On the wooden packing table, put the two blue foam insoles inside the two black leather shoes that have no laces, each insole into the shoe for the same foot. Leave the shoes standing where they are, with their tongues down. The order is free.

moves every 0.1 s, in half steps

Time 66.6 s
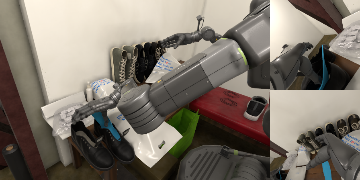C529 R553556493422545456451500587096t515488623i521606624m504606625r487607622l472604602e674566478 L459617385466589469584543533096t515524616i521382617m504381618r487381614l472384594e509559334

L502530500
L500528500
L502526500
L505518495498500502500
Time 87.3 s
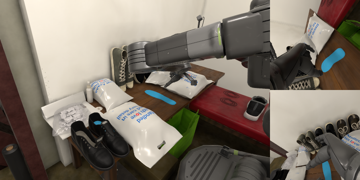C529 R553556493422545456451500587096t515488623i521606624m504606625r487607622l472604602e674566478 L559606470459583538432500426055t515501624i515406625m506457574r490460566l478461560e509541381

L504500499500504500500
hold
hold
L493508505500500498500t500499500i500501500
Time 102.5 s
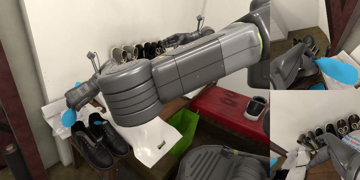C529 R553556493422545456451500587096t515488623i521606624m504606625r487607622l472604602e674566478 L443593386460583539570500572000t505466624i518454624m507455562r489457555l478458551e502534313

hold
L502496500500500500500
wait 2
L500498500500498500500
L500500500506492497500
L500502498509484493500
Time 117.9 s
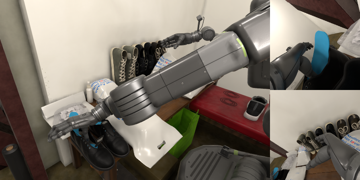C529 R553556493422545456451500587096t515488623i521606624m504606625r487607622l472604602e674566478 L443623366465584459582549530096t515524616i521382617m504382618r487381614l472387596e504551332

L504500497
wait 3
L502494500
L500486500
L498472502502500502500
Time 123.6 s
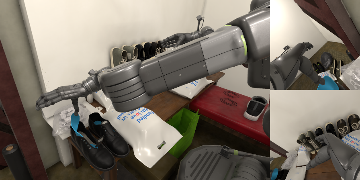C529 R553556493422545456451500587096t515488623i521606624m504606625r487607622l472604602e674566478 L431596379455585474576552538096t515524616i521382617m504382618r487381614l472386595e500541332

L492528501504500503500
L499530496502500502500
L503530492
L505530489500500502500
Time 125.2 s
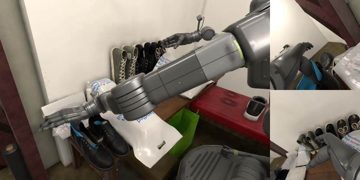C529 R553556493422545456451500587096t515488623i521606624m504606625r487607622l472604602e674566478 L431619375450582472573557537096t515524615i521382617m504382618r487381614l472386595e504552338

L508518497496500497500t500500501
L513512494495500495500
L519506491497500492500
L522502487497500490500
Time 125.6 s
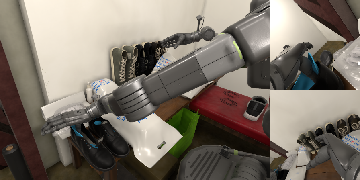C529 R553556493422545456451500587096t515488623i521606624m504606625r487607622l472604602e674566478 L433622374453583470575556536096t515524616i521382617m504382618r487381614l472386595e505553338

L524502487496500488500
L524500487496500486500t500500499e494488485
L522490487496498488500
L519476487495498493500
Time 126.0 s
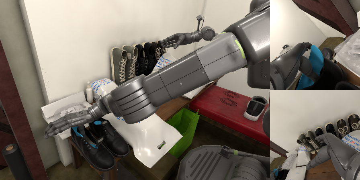C529 R553556493422545456451500587096t515488623i521606624m504606625r487607622l472604602e674566478 L438623371460586468579550535096t515524616i521382617m504382618r487381614l472386595e504551334

L517462488496500497500
L513454490496500497500
L511446490
L509442493
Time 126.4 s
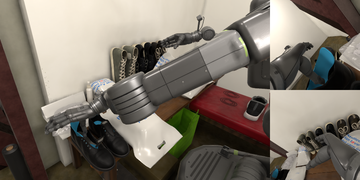C529 R553556493422545456451500587096t515488623i521606624m504606625r487607622l472604602e674566478 L440615369462586465580549533096t515524616i521382617m504382618r487381614l472386595e503547329

L507446493
L503456496
L502476498
hold
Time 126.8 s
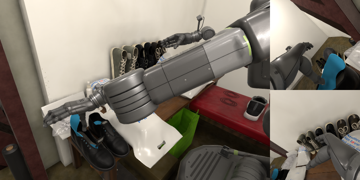C529 R553556493422545456451500587096t515488623i521606624m504606625r487607622l472604602e674566478 L441607368462586465580549534096t515524616i521382617m504382618r487381614l472386595e502544325

hold
L500488502t500499502i500503502m500502502r500503502l500503502
L500478502500500498500t500493505i500508505m500508505r500508505l500508506
L496462503501500496500t500489507i500511507m500511507r500512507l500506505e492478497
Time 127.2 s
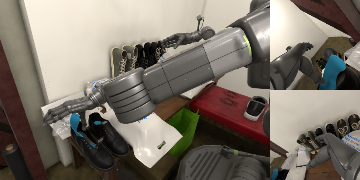C529 R553556493422545456451500587096t515488623i521606624m504606625r487607622l472604602e674566478 L441605369462586465580549533096t515523617i521385619m504384620r487384616l473390599e501543325

L496454503501498496500t500494504i500504503m500501500r500506504l499502501
L495456505502498498500t500495500i500502500m500500499r500504503l499501500
L499470504502498498500t500497501i500504501m500503502r500502501l500502501
L500482502t500492503i500505502m500503502l500502502
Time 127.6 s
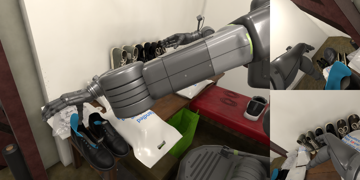C529 R553556493422545456451500587096t515488623i521606624m504606625r487607622l472604602e674566478 L440598369465587466581547535096t515514621i521394624m504388622r488391621l472394601e500539324

Lt500487504i500506502m500504502r500502501
Lt500501500i500497499m500502501l500500501
Lt500504499m500502502
hold
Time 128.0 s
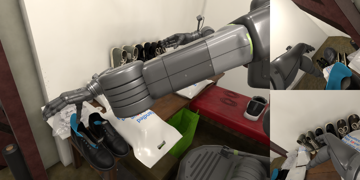C529 R553556493422545456451500587096t515488623i521606624m504606625r487607622l472604602e674566478 L440597369465587466581546535096t515510624i521396625m504393625r488393622l472396602e500539324

Lm500502501
Li499500500m500518499r500507501l500501500
Li496500500m500542487r500539496l501520506
Li495500500m501555464r502563470l505550498
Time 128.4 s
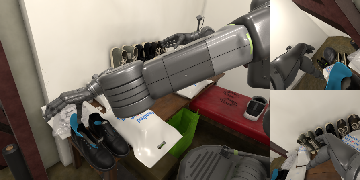C529 R553556493422545456451500587096t515488623i521606624m504606625r487607622l472604602e674566478 L440597369465587466581547535094t515512623i519394624m504413624r488405623l473401605e500539324

Lm502544453r502555449l507562471
Lm502522463r502528453l505542454
Lr501506474l502516461
Lm501501494r500501493l500500480
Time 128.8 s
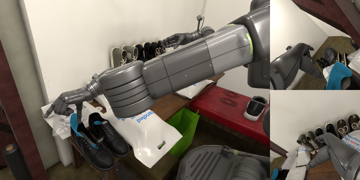C529 R553556493422545456451500587096t515488623i521606624m504606625r487607622l472604602e674566478 L440598369465587466581547535072t515512623i516395624m506456577r490460571l478462567e500539324

Lr501500498l501500496
Lr500500498l501500498
Lt500498501i499506502r500499496l500499498
L502498502502498498500t500493502i499513502
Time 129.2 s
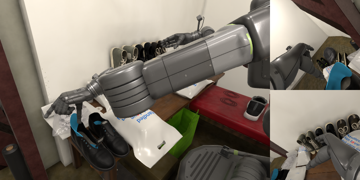C529 R553556493422545456451500587096t515488623i521606624m504606625r487607622l472604602e674566478 L440598369465587466581546535070t515512623i515397625m507456575r490460567l479461560e500539324

L503500504503496496500t500488501i500516501
L505502507509492491500t500487501
L509504509512488486500t500490500i500509499
L511504511514484484500i500511500
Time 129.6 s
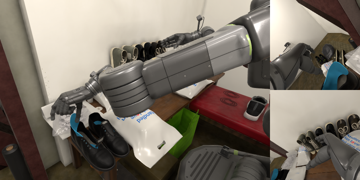C529 R553556493422545456451500587096t515488623i521606624m504606625r487607622l472604602e674566478 L441599371473591469582539543047t515497626i515414625m507456575r490460566l478461560e500539325

L511506511512484484500t500497498i500513500
L510506511512484486500t500492499i500512500
L509506509514484486500t500489500i500505500
L511504509514484486500t500488500i500504500
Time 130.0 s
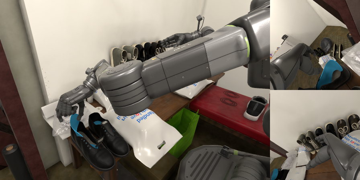C529 R553556493422545456451500587096t515488623i521606624m504606625r487607622l472604602e674566478 L443600373484595474580528553034t515490624i515426625m507456575r490460566l478461560e500540327

L511506509514484486500t500489500
L511506511514484484500t500499500i500505500m500500499
L509506509514484484500t500501500i500501500
L509508509512486486500t500497500
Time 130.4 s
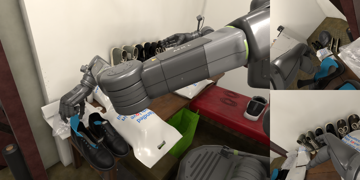C529 R553556493422545456451500587096t515488623i521606624m504606625r487607622l472604602e674566478 L446602375497599483575513564026t515484624i515429625m507456574r490460566l478461560e500541329

L509510509511488489500t500493499i500504499
L507516505507492493500t500499500i500499500
L504522501t500498500e499504510
L502526500
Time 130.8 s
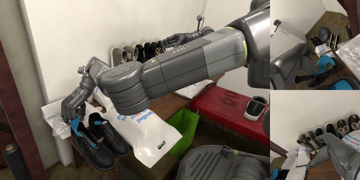C529 R553556493422545456451500587096t515488623i521606624m504606625r487607622l472604602e674566478 L447606377502599487573507568023t515480624i515429625m507456574r490460566l478461560e500542331

L500526500
L500524500
L502524498
L502518500
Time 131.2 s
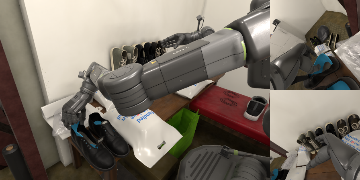C529 R553556493422545456451500587096t515488623i521606624m504606625r487607622l472604602e674566478 L447611377502599487573507568022t515479624i515428625m507456574r490460566l478461560e501544332

L502514500
hold
L502502498
hold
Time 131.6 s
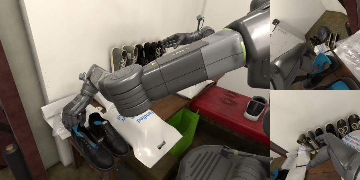C529 R553556493422545456451500587096t515488623i521606624m504606625r487607622l472604602e674566478 L447613377502599487573507568022t515479624i515428625m507456574r490460566l478461560e501545333

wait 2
L500498500500498500500t500496500i500504500
L498498498t500495500
Li500504500
Lt500496500i500504500
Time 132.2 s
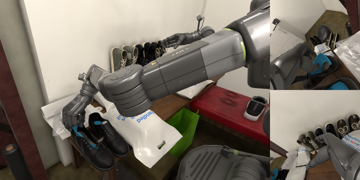C529 R553556493422545456451500587096t515488623i521606624m504606625r487607622l472604602e674566478 L447613376502599487572507569016t515474624i515432625m507456574r490460566l478461560e501545333

Lt500496500i500504500
Lt500496500i500504500
Lt500496500i500505500
Lt500496500i500505500
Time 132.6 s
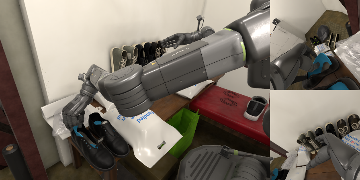C529 R553556493422545456451500587096t515488623i521606624m504606625r487607622l472604602e674566478 L446613376502599487572507569009t515470624i516436625m507456574r490460566l478461560e501545333

Lt500496500i500505500
Lt499496500i500505500
Lt500496500i501505500
L502498500t500496500i501505500
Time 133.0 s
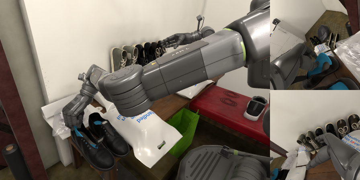C529 R553556493422545456451500587096t515488623i521606624m504606625r487607622l472604602e674566478 L446613376502599487572507569001t515465624i516442626m507456574r490460566l478461560e501545333

L502498500502500500500t500496500i501506500
Lt500496500i501505500
L502498498t500496500i501506499m500500501
Lt500495500i501507498
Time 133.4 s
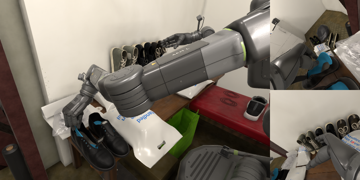C529 R553556493422545456451500587096t515488623i521606624m504606625r487607622l472604602e674566478 L447613376503599488572506569000t515463625i517446626m507456574r490460566l478461560e501545333

Lt500494500
Lt500492499i500504499
Lt501492498i501507498m500500499
Lt501487495i502513495m500500497r500500497l501500498
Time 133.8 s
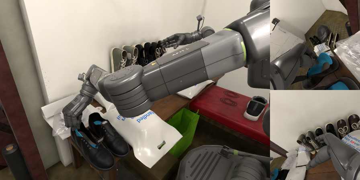C529 R553556493422545456451500587096t515488623i521606624m504606625r487607622l472604602e674566478 L447613376503599488572506569000t515461626i516446626m507456575r490460566l478461560e501545333

L502498500t502482493i503519493
L504502499m500500497r500500497l501500497
L508506499m500500497r500500497
L510510497500500502500m500500497l501500498
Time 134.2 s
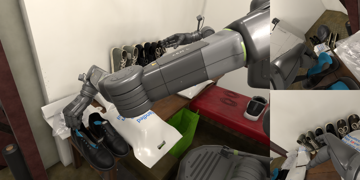C529 R553556493422545456451500587096t515488623i521606624m504606625r487607622l472604602e674566478 L447614376503599488572506569000t515460625i518449626m507456571r490460563l479460557e501545332

L512512496m500500497r500500497l501500498
L514514496m500500497r500500497l500500498
L514514496498500500500m500500497l500500498
L514514498m500500497r500499497l500500498
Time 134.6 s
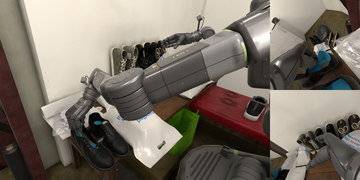C529 R553556493422545456451500587096t515488623i521606624m504606625r487607622l472604602e674566478 L449617376502599488572507569000t515460625i518449626m507456567r490460560l479460554e502547332

L512514498m500500497l500499498
L512514498m500500497r500499498l500499498
L512512498m500499498r500499498
L508508501l500499499
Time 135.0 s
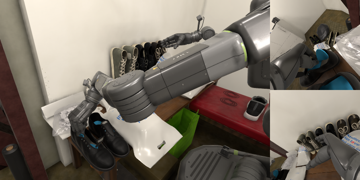C529 R553556493422545456451500587096t515488623i521606624m504606625r487607622l472604602e674566478 L451620376502599487572508569000t515460625i518449626m507456563r490459557l478459552e503548332

L506504501r500499499l500499499
Lr499498499
hold
hold
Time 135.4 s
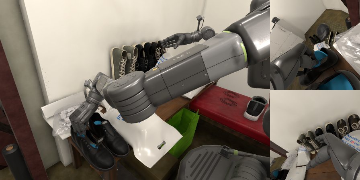C529 R553556493422545456451500587096t515488623i521606624m504606625r487607622l472604602e674566478 L452621376502599487572508569000t515460625i518449626m507455563r490457556l478458551e503549332

hold
L502496498502496502500
L504498497502488502500
L505498495504480503500
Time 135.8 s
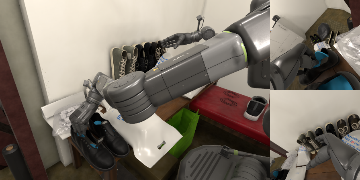C529 R553556493422545456451500587096t515488623i521606624m504606625r487607622l472604602e674566478 L452621376502599488569507572000t515460625i518449626m507455563r490457556l478458551e503549332

L509500493505472505500
L509498491505468505500
L509500493505468505500e500504514
L508500497504474503500
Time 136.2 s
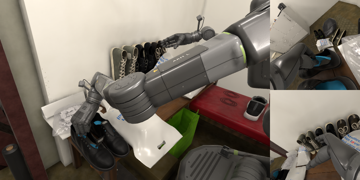C529 R553556493422545456451500587096t515488623i521606624m504606625r487607622l472604602e674566478 L453621374500600492553507585000t514460625i518449626m507455563r490457556l478458551e504550334

L506500497503480504500t502482493
hold
hold
Li501516493
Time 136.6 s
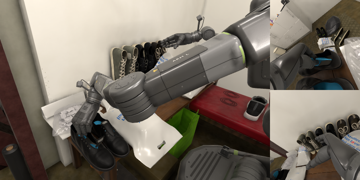C529 R553556493422545456451500587096t515488623i521606624m504606625r487607622l472604602e674566478 L454621374499600493547507588000t514461625i518449626m507455563r490457556l478458551e504551335

hold
hold
hold
hold
L500498500501502496500
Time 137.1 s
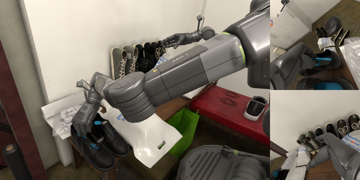C529 R553556493422545456451500587096t515488623i521606624m504606625r487607622l472604602e674566478 L454621374499600493547507588000t515460625i520449626m507455563r490457556l478458551e504551335

L500498500505506489500
L498498502510510483500
L498498502515514476500
L499498504516516472500
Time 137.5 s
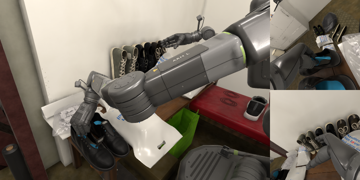C529 R553556493422545456451500587096t515488623i521606624m504606625r487607622l472604602e674566478 L454621375509600498553497585000t515460625i520449626m507455563r490457556l478458551e503549333

L499498504514516472500
L499500504513514478500
L500498502510510485500
L502498500
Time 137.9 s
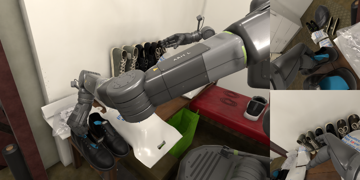C529 R553556493422545456451500587096t515488623i521606624m504606625r487607622l472604602e674566478 L454622376525597505558481579000t515460625i520449626m507455563r490457556l478458551e503548332

hold
hold
L500498500
L500496500498500500500t501488496i499511496m500500502r500501502l500501501
Lt500500499i497499499m500501507r500502506l500501503
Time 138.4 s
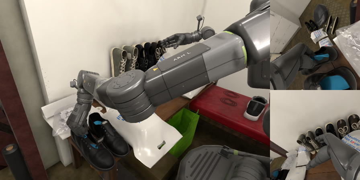C529 R553556493422545456451500587096t515488623i521606624m504606625r487607622l472604602e674566478 L454621376526596505559480578000t515460625i519449626m507455563r490457556l478458551e503548332

L500494498496502503500i497498500m500500508r500501506l501503506
L500490498497502504500t501506500i497490500r500502508l501502507
L500484498495502507500t502511499i497482499m499500505
L500476498495504507500t502514499i497476498
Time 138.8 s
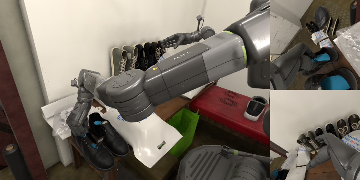C529 R553556493422545456451500587096t515488623i521606624m504606625r487607622l472604602e674566478 L454620376524597502560483578001t515465624i516443626m506455572r490460565l478461558e502548332

L502470498493506509500t501504500i499496500m500501503
L504462497491508511500t501507500i499495501
L504454497492510515500t500509500i499494500
L504446497492514517500t500511500i500490500
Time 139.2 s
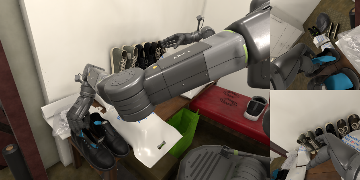C529 R553556493422545456451500587096t515488623i521606624m504606625r487607622l472604602e674566478 L454614375517599496565492576014t516474624i515433625m507456575r490460566l478461559e502546330

L506444497492514517500t499513500i500486500e493476479
L506452499492514515500t499514501i500485501
L504464501495510511500t499516500i500484500
L502480500497506504500t500518500i500483500
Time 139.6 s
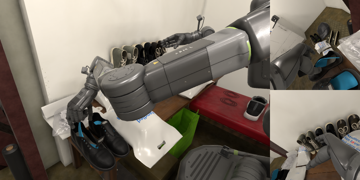C529 R553556493422545456451500587096t515488623i521606624m504606625r487607622l472604602e674566478 L454605375506599491572502570040t515491624i515415626m507456575r490460566l478461559e501542326

Lt501518500i501486500
Lt501516499i501486499
L502498500i500491498
Lt500504499
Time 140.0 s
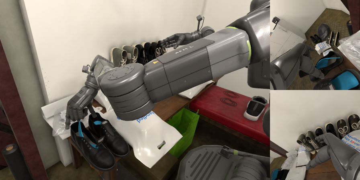C529 R553556493422545456451500587096t515488623i521606624m504606625r487607622l472604602e674566478 L454604375506599490572503569069t515511624i515397625m506456575r490460566l478461559e501542326

hold
Li500497499
Lt500501500i501496499
Lt500505498i501490496m499498509r500500503l501500501
Lt498513494i503485493m498480531r499494524l501502509
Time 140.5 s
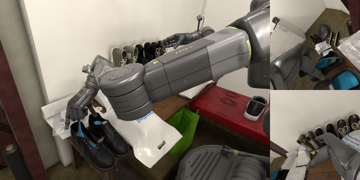C529 R553556493422545456451500587096t515488623i521606624m504606625r487607622l472604602e674566478 L454604375506599490572503569074t515513623i516393623m506456576r490460566l479461559e501542326

Lt499519489i505480487m497442540r496462547l498486537
Lt500519487i505482487m498419524r496424540l493446543
Lt501513489i503489490m500436505r498417515l490417518
Lt504507493i501494494m501467493r501443493l492429493
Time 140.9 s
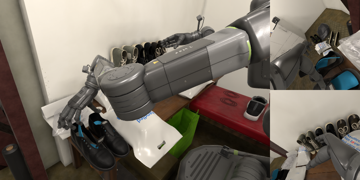C529 R553556493422545456451500587096t515488623i521606624m504606625r487607622l472604602e674566478 L454604375506599490572503569096t515534610i521372610m504382614r486394615l472414606e501542326

Lt500502496m500487494l497464482
Lr501492495l500490490
L499496496498502502500t498496504i500505505m500502504r500503504l503504503
L493492491493504507500t499490508i500511509m500511509r500510509l502504504
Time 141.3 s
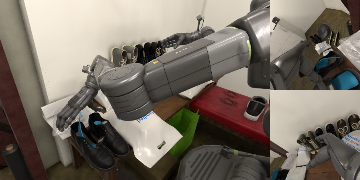C529 R553556493422545456451500587096t515488623i521606624m504606625r487607622l472604602e674566478 L454604375505599490572503569096t515536607i521371608m504371609r487371606l470379588e501542325

L485488482486510514500t500492508i500502501m500501500r500505505l501501501
L478482475477514521500t500495503i500503501m500501499r500505504l500501501
L473480465471518526500t500501500i500504503m500504503r500503502l500502502
L471480464469518528500t500500499i500504504m500504504
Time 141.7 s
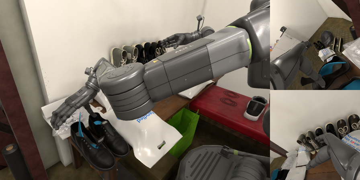C529 R553556493422545456451500587096t515488623i521606624m504606625r487607622l472604602e674566478 L450601370492597477576521561096t515528613i521377613m504376613r487379613l471383592e501541325

L475486463469520528500t500499501i500504504m500504504
L488502469469522528500t500497502i500503502m500503502
L501516476471520526500t500498501
L510526485477516521500t500498501e505514505
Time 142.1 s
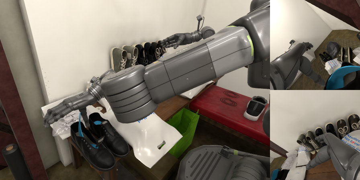C529 R553556493422545456451500587096t515488623i521606624m504606625r487607622l472604602e674566478 L446601363471587460577546544096t515526615i521382617m504381618r488381614l471384594e501541323

L511524490484512514500t500501499i500501500
L509514495t500495502i500504502m500502501
Lt500499500i501500500m500499500
Lt500496502i500501501m500501500
